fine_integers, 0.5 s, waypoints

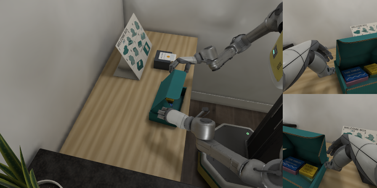R 574 -49 916, 37 50 -78, 91 -5 40, 28, tips 15 28 134, 24 71 135, 7 74 135, -11 74 131. L 580 246 917, 35 -51 -79, -92 -1 -40, 29, tips 15 -28 134, 25 -74 135, 7 -74 135, -11 -74 131. Base. Camera 566 902 1806, 15 -64 -75, -97 -22 0
57354,-4888,91568,-19764,-21149,-10043,2839,1480,2775,13424,2428,7108,13464,672,7361,13522,-1148,7436,13103,57993,24554,91712,19292,-21466,9899,2927,1492,-2819,13370,2514,-7374,13519,665,-7358,13502,-1118,-7422,13104,0,0,0

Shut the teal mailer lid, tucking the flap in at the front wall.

57433,-5549,92327,-19834,-21220,-9857,4354,1376,1953,13429,2507,8212,13566,672,8292,13524,-1148,8266,13105,57509,24528,96420,19313,-21456,9909,4509,1284,-1870,13371,2516,-8309,13520,666,-8314,13505,-1118,-8375,13105,-11,-12,2
